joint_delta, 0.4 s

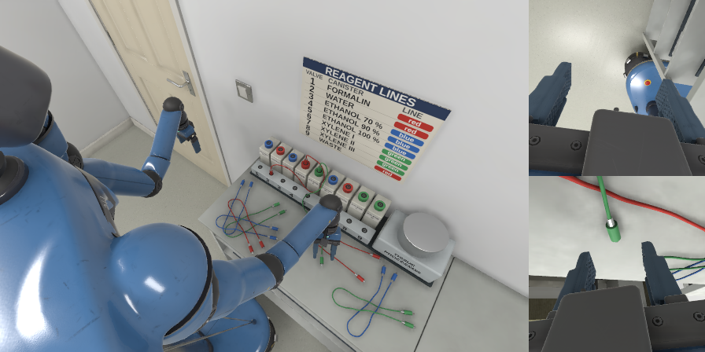R joints 5 21 67 -17 -110 -38, 468 -309 55, -40 -24 -88, 51 -86 0, 53. L joints 27 20 91 0 -111 -27, 501 428 161, 0 0 -100, 0 -100 0, 94. Torso joints 786. Base. Camera 109 -391 1065, 41 39 -82, 62 -78 -6

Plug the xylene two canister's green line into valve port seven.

R498512422503564514482 L500500499500500500500 B500500500
